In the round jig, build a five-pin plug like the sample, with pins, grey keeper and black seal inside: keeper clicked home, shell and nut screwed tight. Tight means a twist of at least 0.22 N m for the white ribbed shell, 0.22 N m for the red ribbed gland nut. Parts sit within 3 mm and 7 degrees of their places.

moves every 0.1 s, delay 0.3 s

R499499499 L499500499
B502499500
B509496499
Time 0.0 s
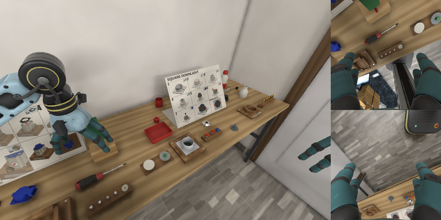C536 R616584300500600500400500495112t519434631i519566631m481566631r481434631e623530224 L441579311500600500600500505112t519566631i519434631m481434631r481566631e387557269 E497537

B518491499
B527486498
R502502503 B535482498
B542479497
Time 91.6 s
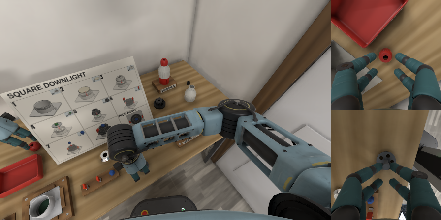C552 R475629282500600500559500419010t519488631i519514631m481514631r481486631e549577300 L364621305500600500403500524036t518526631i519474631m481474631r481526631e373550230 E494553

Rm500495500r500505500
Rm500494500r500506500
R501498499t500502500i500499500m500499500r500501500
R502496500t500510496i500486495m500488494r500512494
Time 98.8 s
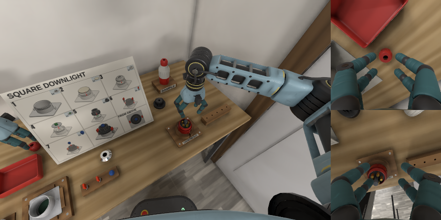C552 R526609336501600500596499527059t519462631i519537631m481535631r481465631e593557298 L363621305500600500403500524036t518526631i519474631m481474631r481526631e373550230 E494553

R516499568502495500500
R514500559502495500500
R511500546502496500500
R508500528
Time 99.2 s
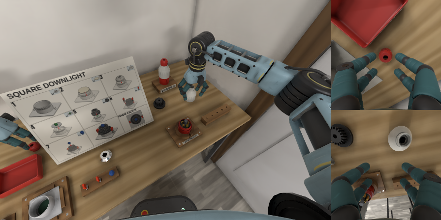C552 R531609360500600498595501532060t519462631i519538631m481538631r481462631e583556302 L363621304500600500403500524036t518526631i519474631m481474631r481526631e372550230 E494553

hold
R503499504
hold
hold
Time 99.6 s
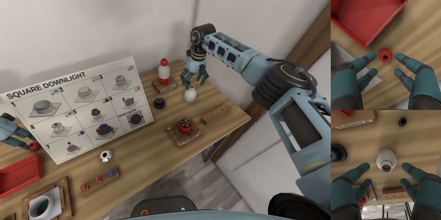C552 R534609374500600498593501536060t519462631i519538631m481538631r481462631e570554306 L363621304500600500403500524036t518526631i519474631m481474631r481526631e373550230 E494553

hold
R500510497
R499519496
R499526496
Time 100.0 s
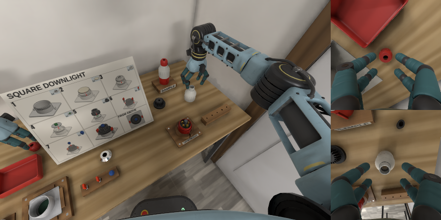C552 R534609375500600500593500536060t519462631i519538631m481538631r481462631e568553306 L363621304500600500403500524036t518526631i519474631m481474631r481526631e373550230 E494553

R500528497
R501527499
R501526499
R501525499
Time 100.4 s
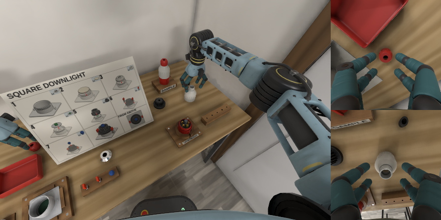C552 R534615375500600500593500536060t519462631i519538631m481538631r481462631e569556306 L363621304500600500403500524036t518526631i519474631m481474631r481526631e373550230 E494553

R501523498
R501516498
hold
hold
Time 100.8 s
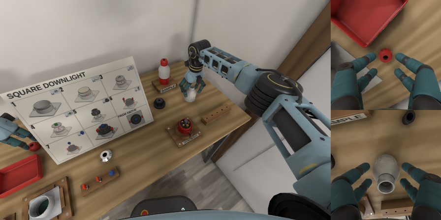C552 R534624375500600499593500536060t519462631i519538631m481538631r481462631e567560306 L363621304500600500403500524036t518526631i519474631m481474631r481526631e373550230 E494553

hold
hold
Rt500510500i500490500m500490500r500510500
Rt500505500i500493500m500493499r500507499
Ri500496500m500496500r500504500
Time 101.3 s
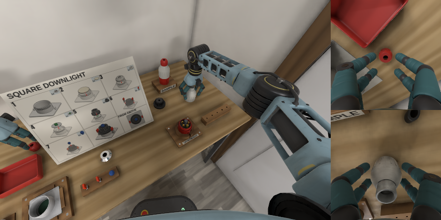C552 R534627374500600500593500536060t519462631i519538631m481538631r481462631e566561306 L363621304500600500403500524036t518526631i519474631m481474631r481526631e373550230 E494553

Rt500504500i500495500m500495500r500505500
Rt500506499i500491499m500491499r500509499
Rt500513498i500482496m500481496r500519496
Rt500517495i500474492m500474492r500526492
Rt500516496
R501498499
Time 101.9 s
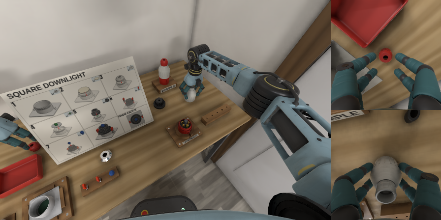C552 R534627374500600500593500536046t519469631i519531631m481531631r481469631e566561305 L363621304500600500403500524036t518526631i519474631m481474631r481526631e373550230 E494553

R501497499
R501490497500498500500
R500480495500495500500
R498473486500483500500
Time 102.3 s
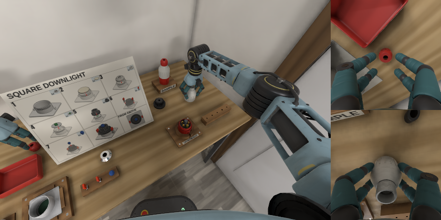C552 R534627374500600500593500536043t519471630i519530631m481530631r481470631e566561305 L363621304500600500403500524036t518526631i519474631m481474631r481526631e373550230 E494553

R495472472500466500500
R492474459500451500500
R491477452499442500500
R490478449499438500500
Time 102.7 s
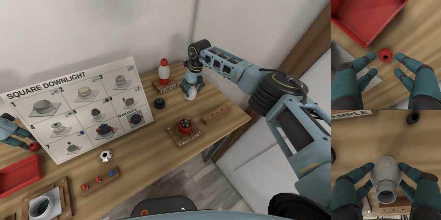C552 R533621372500600500589500546043t519471630i519530631m481530631r481471631e569559305 L363621304500600500403500524036t518526631i519474631m481474631r481526631e373550230 E494553

R489478449498437500500
R489478449498437500500
R490478449498437500500
R490478449498437500500
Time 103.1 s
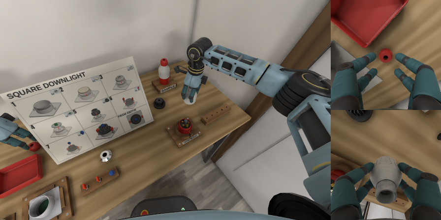C552 R530613357501600501542498591043t519471630i519530631m481530631r481471631e582557302 L363621304500600500403500524036t518526631i519474631m481474631r481526631e372550230 E494553

R490478449498437500500
R490479451498438500500
R490480452498440500500
R492487460499449500500
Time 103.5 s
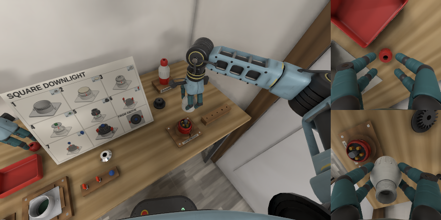C552 R526606340500600501470499595043t520471630i519530631m481529631r481471631e590554299 L363621304500600500403500524036t518526631i519474631m481474631r481526631e372550230 E494553

R494499471499464500500
R497507483499480500500
hold
R500503497499497500500
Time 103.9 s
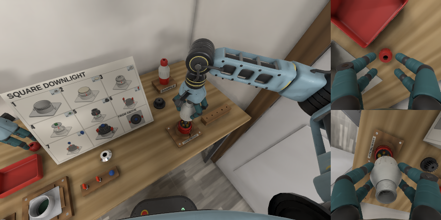C552 R522600326500600501418499557043t520471630i519530631m481529631r481471631e594552298 L363621305500600500403500524036t518526631i519474631m481474631r481526631e373550230 E494553

hold
R501500499
hold
R501501499
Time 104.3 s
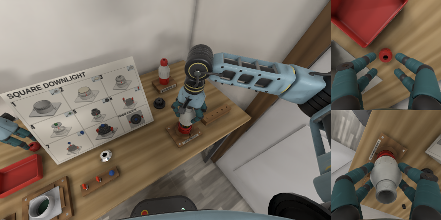C552 R522602323500600500412500547043t520471630i519530631m481529631r481471631e594553298 L363621305500600500403500524036t518526631i519474631m481474631r481526631e372550230 E494553

R501505500
R502510500
R502515500e501504499
R502519500e501504499
R501520500
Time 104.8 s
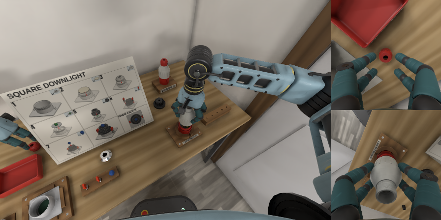C552 R522603323500600500412500547043t520471630i519530631m481529631r481471631e594553298 L363621305500600500403500524036t518526631i519474631m481474631r481526631e373550230 E494553

R501518499
R501512499
hold
hold
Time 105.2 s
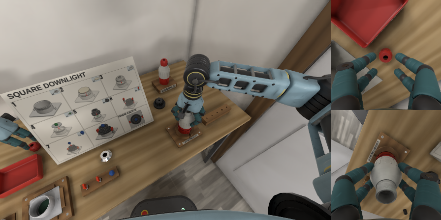C552 R522610323500600500412501547043t520471630i519530631m481529631r481471631e594555297 L363621305500600500403500524036t518526631i519474631m481474631r481526631e372550230 E494553

hold
hold
R501502499500516500500
R501502499500533500500
R501502499500550500500
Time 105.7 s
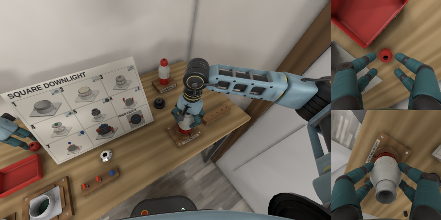C552 R522612323500600500412500547043t520471630i519530631m481529631r481471631e594556297 L363621305500600500403500524036t518526631i519474631m481474631r481526631e373550230 E494553

R501502499500561500500
R501502499500567500500
R501502499500569500500t499515497i501476493m501476493r501524493
R501502499500569500500i501475493m501476493r501524493
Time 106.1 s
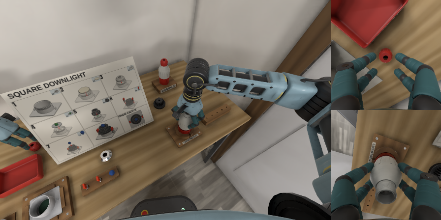C552 R522612323500600500429500571043t520471630i519530631m481529631r481471631e594556297 L363621305500600500403500524036t518526631i519474631m481474631r481526631e373550230 E494553

R501502499500569500500i501475493m501476493r501524493
R501502500500570500500i501475493m501476493r501524493
R501502499500570500500i501475493m501476493r501524493
R501502499500570500500i501475493m501476493r501524493
